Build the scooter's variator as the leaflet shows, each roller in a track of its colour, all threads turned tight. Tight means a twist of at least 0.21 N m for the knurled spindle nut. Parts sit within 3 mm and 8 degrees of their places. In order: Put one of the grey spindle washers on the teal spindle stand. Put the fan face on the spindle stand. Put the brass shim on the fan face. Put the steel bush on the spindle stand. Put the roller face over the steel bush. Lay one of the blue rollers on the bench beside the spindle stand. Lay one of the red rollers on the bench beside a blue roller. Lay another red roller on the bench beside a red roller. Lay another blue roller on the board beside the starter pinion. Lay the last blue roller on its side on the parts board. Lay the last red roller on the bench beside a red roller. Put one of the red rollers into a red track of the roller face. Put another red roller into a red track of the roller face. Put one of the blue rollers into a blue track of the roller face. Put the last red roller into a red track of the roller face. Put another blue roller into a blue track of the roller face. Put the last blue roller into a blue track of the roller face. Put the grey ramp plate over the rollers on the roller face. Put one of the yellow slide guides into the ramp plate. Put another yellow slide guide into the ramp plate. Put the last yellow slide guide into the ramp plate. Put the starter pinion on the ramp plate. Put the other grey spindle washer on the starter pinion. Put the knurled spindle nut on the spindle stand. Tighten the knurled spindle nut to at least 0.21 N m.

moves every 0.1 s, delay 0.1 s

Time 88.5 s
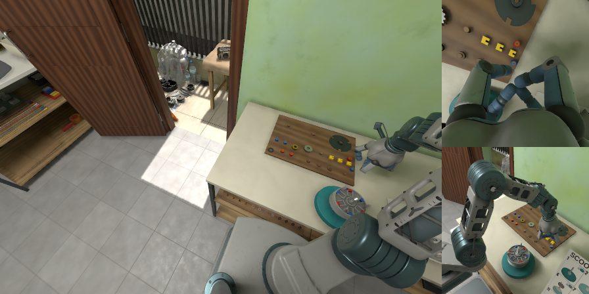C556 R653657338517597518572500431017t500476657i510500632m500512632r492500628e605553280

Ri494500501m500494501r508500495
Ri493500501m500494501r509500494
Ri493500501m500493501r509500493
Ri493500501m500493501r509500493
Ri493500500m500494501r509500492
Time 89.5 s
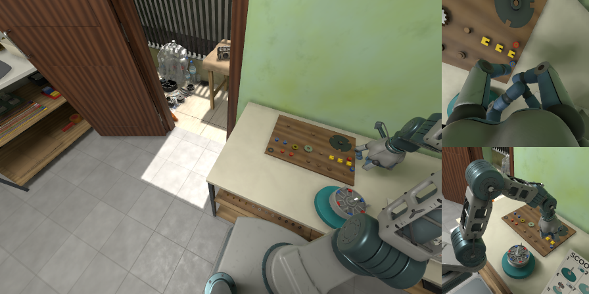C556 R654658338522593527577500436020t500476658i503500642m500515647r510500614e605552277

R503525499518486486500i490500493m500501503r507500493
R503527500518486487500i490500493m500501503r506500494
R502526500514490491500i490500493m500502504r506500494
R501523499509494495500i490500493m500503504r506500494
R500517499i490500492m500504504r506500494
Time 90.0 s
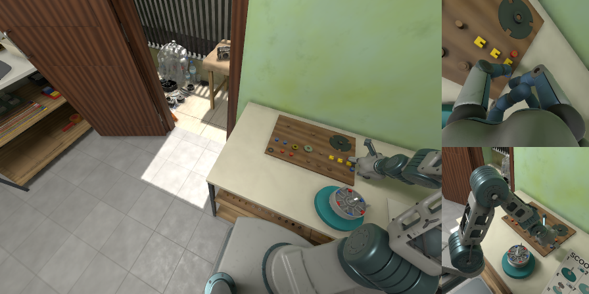C556 R655671339530580553587500451023t500476658i491500635m500518653r520500601e612556275

R500511500502498499500i491500492m500505504r504500496
R500505500i493500493m500505504
hold
Ri496500497
hold
hold
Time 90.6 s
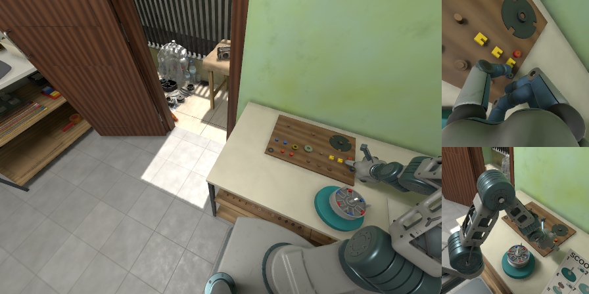C556 R655672339530579554588500452029t500476658i485500630m500524657r523500597e615558277

hold
Ri497500497
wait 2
R500504500
R500509500
R500513500
R500513500
R500511500
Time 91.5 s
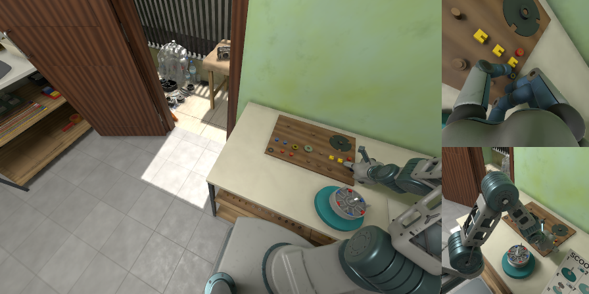C556 R655678339530579554588500452029t500476658i485500630m500524657r523500597e617561279

R500507500
R500503500
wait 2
Rt500504500m500493501
hold
Rm500493500
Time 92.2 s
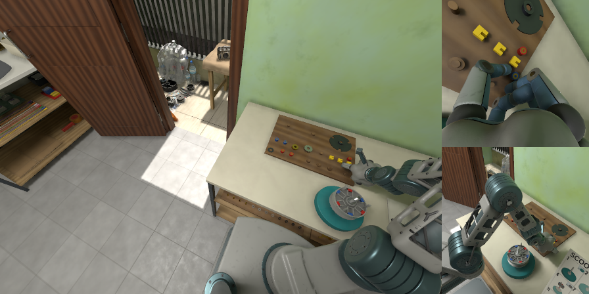C556 R655679339530579554588500452024t500478658i485500630m500521658r523500597e618562281

Rm500492499
hold
hold
Rm500495499
Rt500501499m500493498
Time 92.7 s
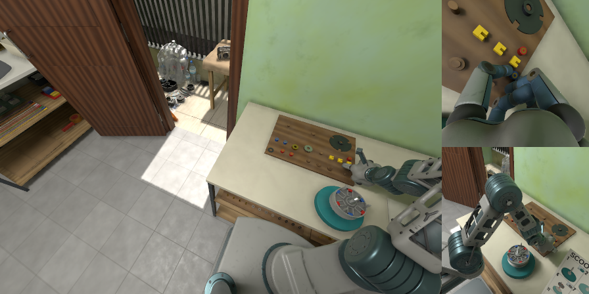C556 R655679339530579554588500452015t500479658i485500630m500513658r523500597e618562281

Rt500502499m500492498
Rt500503499m500492497
Rt500505498m500492496
Rt500507498m500494496
hold
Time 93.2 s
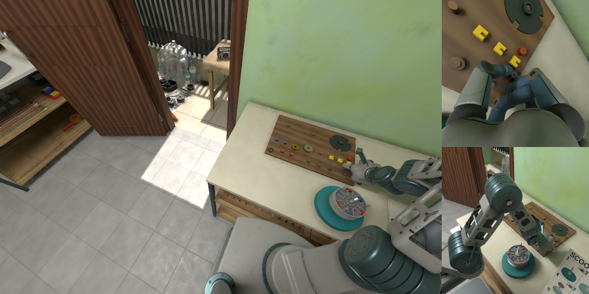C556 R655679339530579554588500452013t500479658i485500630m500512658r523500597e618562281

R500496500
R500490500
R494484499496498502500
R483481498489494505500
R472484497482489508500
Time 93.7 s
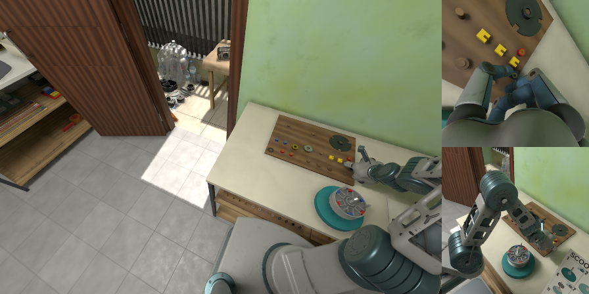C556 R652673339525583549589500455013t500480658i485500630m500513658r523500597e613557277

R465493495477486510500
R461500494474485510500
R459503495472485509500
R458504496471484507500
R458505496471484506500
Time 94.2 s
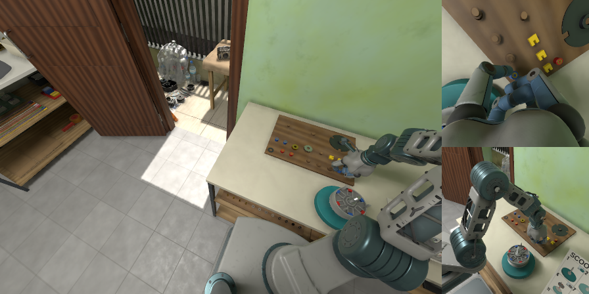C556 R629673334501600505599500483013t500480658i485500630m500513658r523500597e605555286

R458505496471484504500
R457505495470484502500
R456506495470484500500
R457506496470485499500e469525552
R458506496472485497500
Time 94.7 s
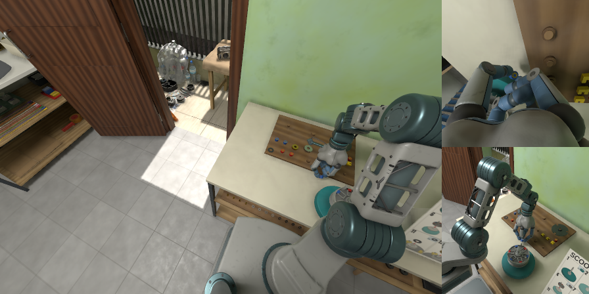C556 R608675330505589455599500512013t500480658i485500630m500513658r523500597e593564310

R461507495474486496500
R468509496479488496500
R478512497486492497500
R488513497492495498500
R495512498
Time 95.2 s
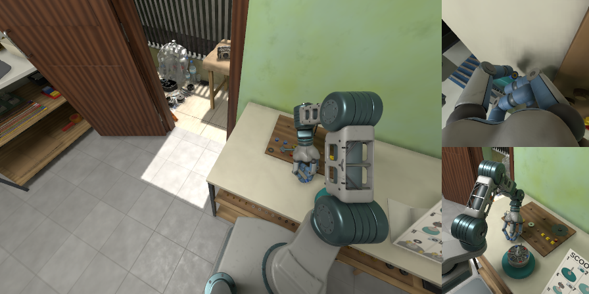C556 R595681328519573434596500528013t500480658i485500630m500513658r523500597e577577328

R498508500499500499500
hold
hold
hold
Rt500487499m500507500
Rt500490497
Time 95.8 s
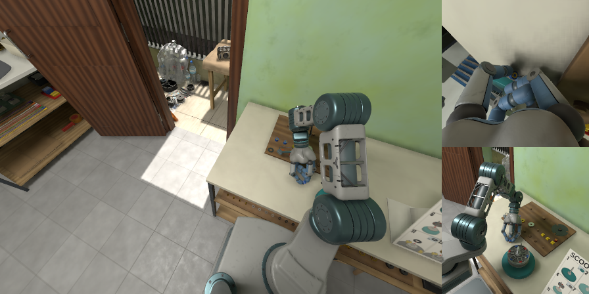C556 R595682328519572434596500527014t500480658i485500630m500513658r523500597e576578330

Rt500490497m500507500
Rt500498500m500507500
Rt500502502m500507499
Rt500504502m500506500
Rm500504500
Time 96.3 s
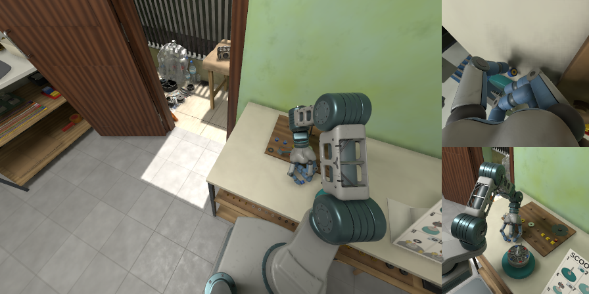C556 R595682328519572434596500527034t500471657i485500630m500523658r523500597e576578330

hold
hold
hold
hold
hold
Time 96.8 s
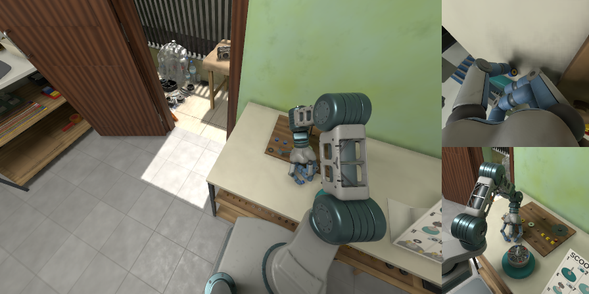C556 R595682328519572434596500527034t500473657i485500630m500526658r523500597e576578330

R500492500
R500485502502500501500
R499482509512502503500
R498484517523504506500
R497487521530506508500
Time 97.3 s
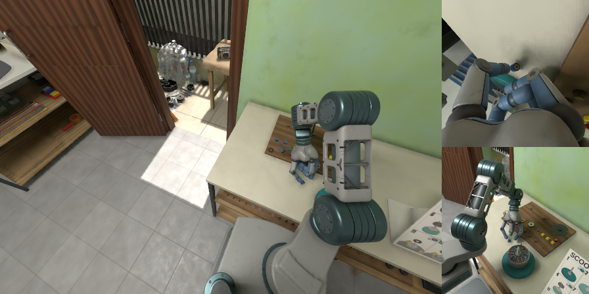C556 R595676332514583446597499525034t500473657i485500630m500526658r523500597e579568320

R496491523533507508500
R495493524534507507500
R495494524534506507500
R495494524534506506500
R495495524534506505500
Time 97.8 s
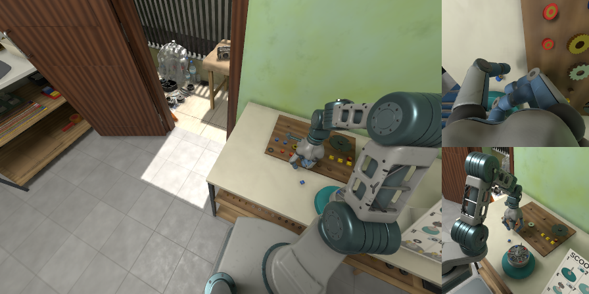C556 R592673345501600496599499515034t500473657i485500630m500526658r523500597e587554296

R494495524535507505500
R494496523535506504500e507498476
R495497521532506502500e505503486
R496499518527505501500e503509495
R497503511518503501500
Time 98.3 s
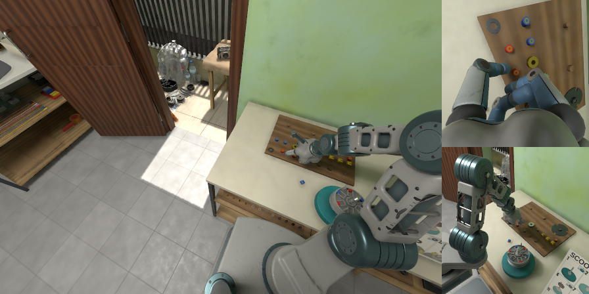C556 R589670358499586552600500503034t500473657i485500630m500526658r523500597e589554287

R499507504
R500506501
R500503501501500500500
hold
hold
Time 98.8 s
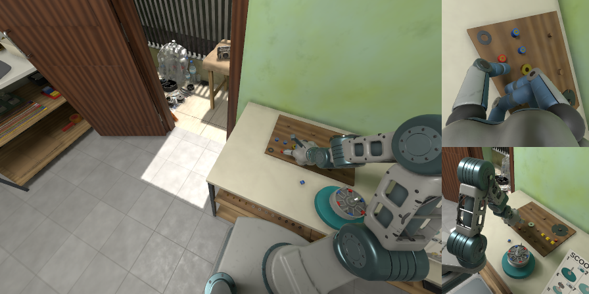C556 R589672361499579561600500501034t500473657i485500630m500526658r523500597e589556289

hold
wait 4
R500494500
R498489501e500497486
R487488506e494498488
R477491511e487498499
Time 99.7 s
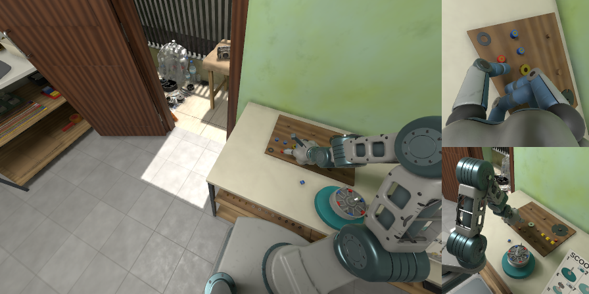C556 R588670361499579561600500501034t500473657i485500630m500526658r523500597e589555285

R475500513e485501511
R481510510e487505517
R491512504
R497509501
R500505500
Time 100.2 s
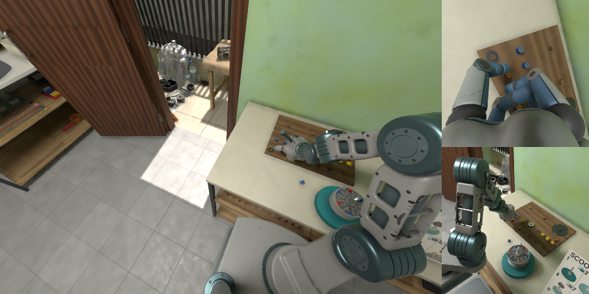C556 R579672365499579561600500501034t500473657i485500630m500526658r523500597e583557291

hold
hold
hold
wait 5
R500504500
R499509499
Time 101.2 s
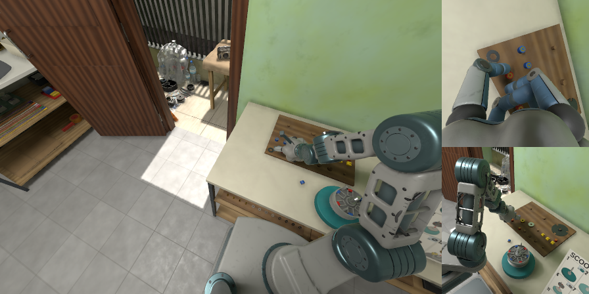C556 R579674365499579561600500501034t500473657i485500630m500526658r523500597e583558292

R499512499
R499513499
R500510500
R500507500
R500503500
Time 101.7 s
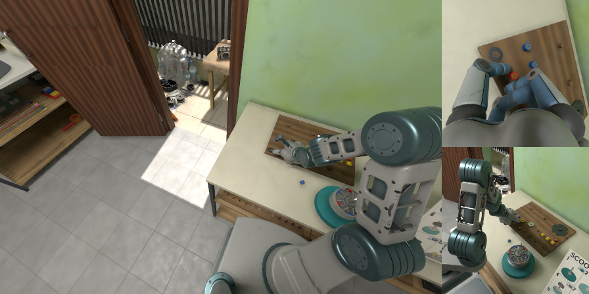C556 R579679365499579561600500501034t500473657i485500630m500526658r523500597e582561297

hold
hold
Rt500507500m500493501
hold
Rm500493501
Rm500492500
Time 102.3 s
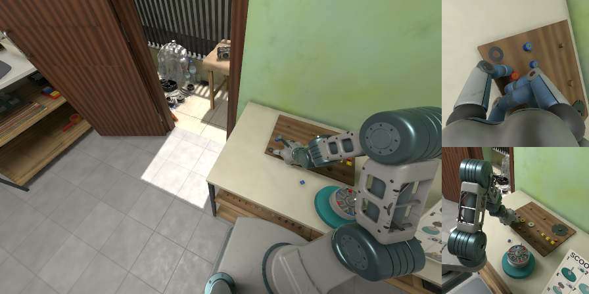C556 R579679365499579561600500501020t500480657i485500630m500519659r523500597e582561297

Rm500492499
hold
Rm500496499
Rm500494498
Rt500501500m500492497
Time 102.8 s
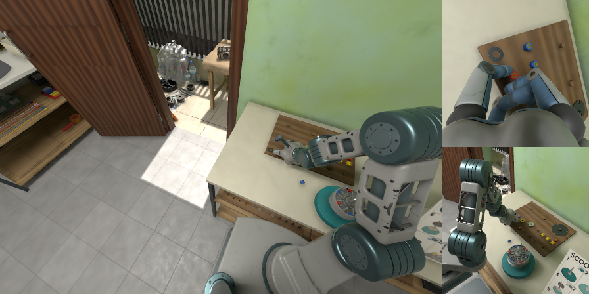C556 R579679365499579561600500501015t500479657i485500630m500513659r523500597e582561297

Rm500491496
Rt500503500m500491495
Rt500504499
Rt500506498m500494495
R500497500
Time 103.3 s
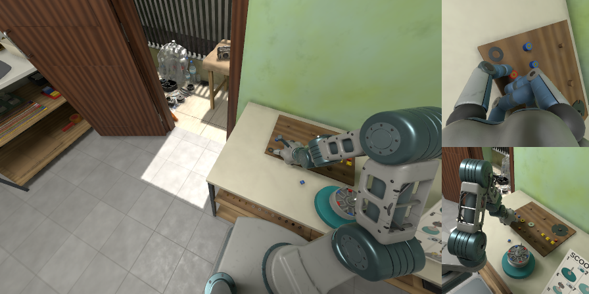C556 R579679365499579561600500501014t500479659i485500630m500511657r523500597e582561297

R500491500
R500488496494500500500
R500489490483500500500
R501493485474500500500
R501497482469500500500
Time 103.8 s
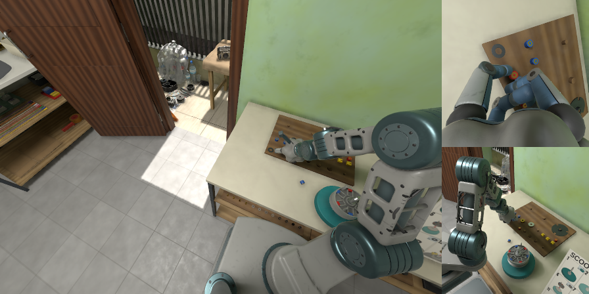C556 R579675361499590544600500501014t500479658i485500630m500512656r523500597e584556292

R500500480468500500500
R500501481468500499500
R501502481468499499500
R501503481468500500500
R501504481468500500500
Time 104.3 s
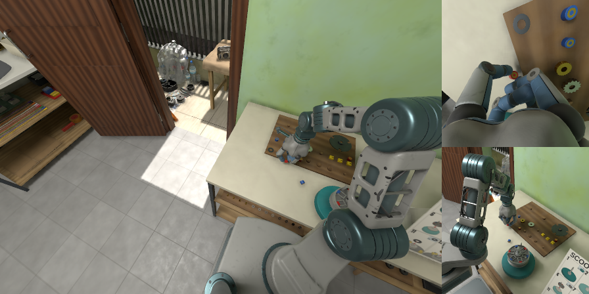C556 R579675349500599489600500502014t500479658i485500630m500512656r523500597e582560305

R501504481468500499500
R501504481468500499500
R500506481469500499500
R500509483474500499500
R500512488481500499500
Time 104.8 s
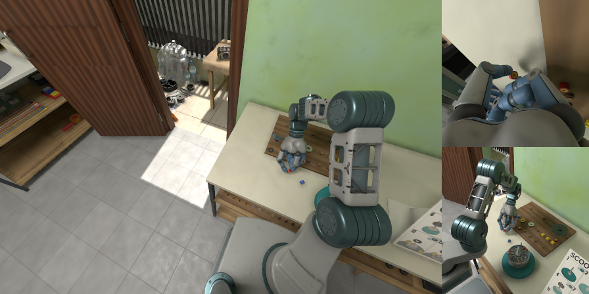C556 R580678337501577436600500501014t500479658i485500630m500512656r523500597e579575326

R501512493489500500500
R501511497495500500500
R500507499
hold
R500501500
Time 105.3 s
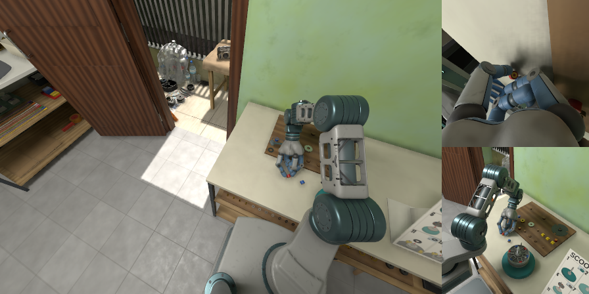C556 R580682336501572431600500501014t500479658i485500630m500512656r523500597e578582332

hold
hold
Rt500489500m500507500
Rt500489498
Rt500490497m500507500
Rt500497499m500507499
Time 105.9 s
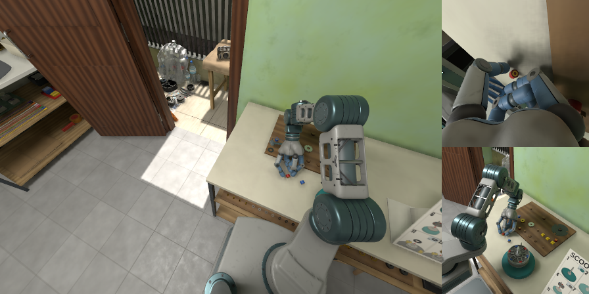C556 R580682336501572431600500501030t500469657i485500630m500517656r523500597e578582332

Rt500502501m500509501
Rt500505502
hold
Rt500503500m500502501
hold
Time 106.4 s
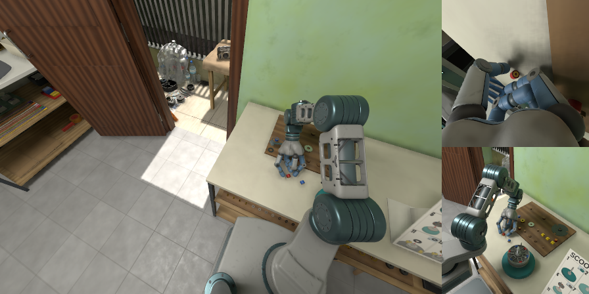C556 R580682336501572431600500501034t500473658i485500630m500526657r523500597e578582332

hold
R500493500
R500485500501499500500
R503478502507494501500e501480479
R506475505514489501500
R510480507520485502500
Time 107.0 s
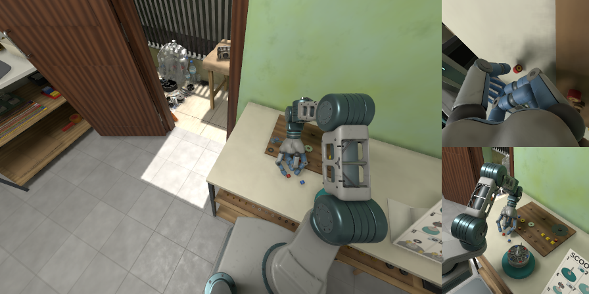C556 R581675336504577436600501507034t500473658i485500630m500526657r523500597e578574323

R511488508524482504500
R512493509525481506500
R513495509525481508500
R513496509525481510500
R513496509524481512500
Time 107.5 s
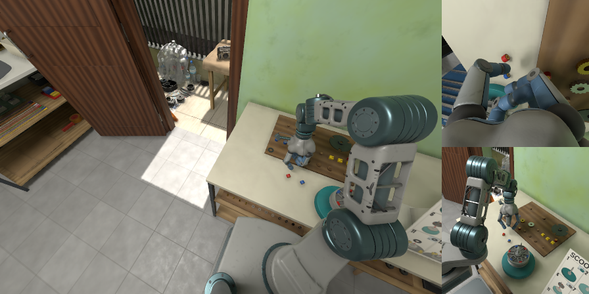C556 R587671342509597478592500539034t500473658i485500630m500526657r523500597e584559300

R514495509523481514500
R515496509522481515500
R515497509521481517500
R515498510520481519500
R515498511518481520500
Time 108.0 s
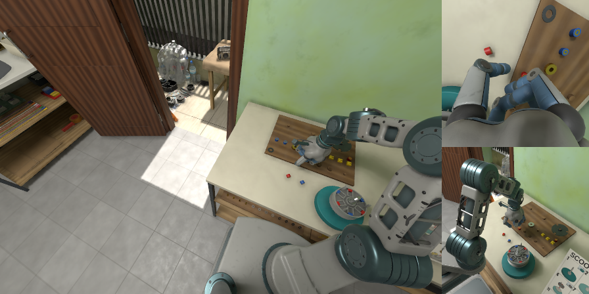C556 R594669349480596520570500571034t500473658i485500630m500526657r523500597e599557285

R516499511517481521500
R514504509514483520500
R512510507511486517500
R507512505506492510500
R503511502
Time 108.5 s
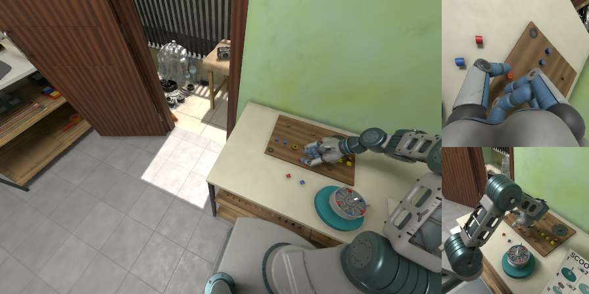C556 R599671353447580529549500587034t500473658i485500630m500526657r523500597e619570289

R499506500
R500503499
hold
hold
hold
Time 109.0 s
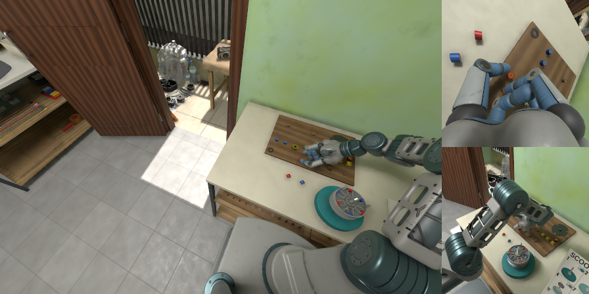C556 R600672353447579530549500587034t500473658i485500630m500526657r523500597e620571290

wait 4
R500504500
R500509501
R500513501
R500513500
R500510500
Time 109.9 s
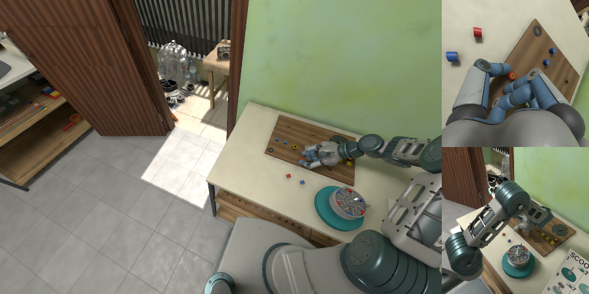C556 R600677354447579529548500587034t500473658i485500630m500526657r523500597e621574292

R500507500
R500504500
hold
hold
Rt500507500m500493501
hold
